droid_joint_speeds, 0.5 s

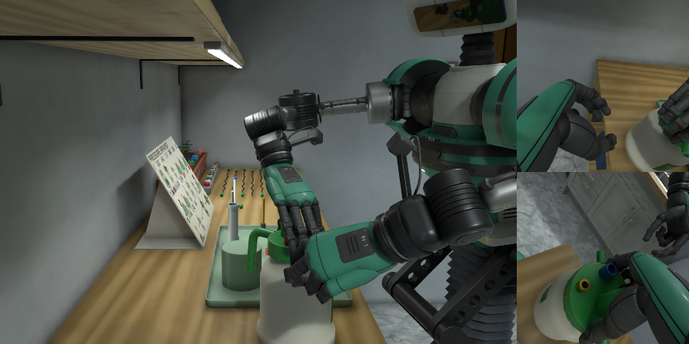R joints 87 19 -87 89 105 -64 -43, 415 96 189, 2 -4 -100, -30 95 -5, 96, tips 14 -10 123, 22 106 123, 4 105 125, -13 101 122, -28 101 104. L joints 25 101 -41 116 143 -25 -1, 433 282 212, -4 -72 -69, -100 -1 7, 27, tips 15 -26 124, 24 -68 125, 6 -68 125, -10 -41 66, -21 -39 60. Torso joints 283. Base. Camera 622 860 474, -17 -96 -20, -98 17 1

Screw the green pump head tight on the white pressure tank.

[0.20, 0.09, -0.27, 0.67, -1.52, -0.01, 2.97, 0.10, 0.000, 0.000, 0.000, 0.000, 0.000, 0.000, 0.000, 0.000, 0.000, -0.001, -0.003, 0.001, 0.000, 0.000, 0.000, -0.01, 0.00, 0.01, 0.00, -0.01, 0.00, 0.01, 0.72, 0.000, 0.000, 0.000, 0.000, 0.000, 0.000, 0.000, 0.000, 0.000, 0.000, 0.000, 0.000, 0.000, 0.000, 0.000, 0.000, 0.000, 0.000, 0.000]
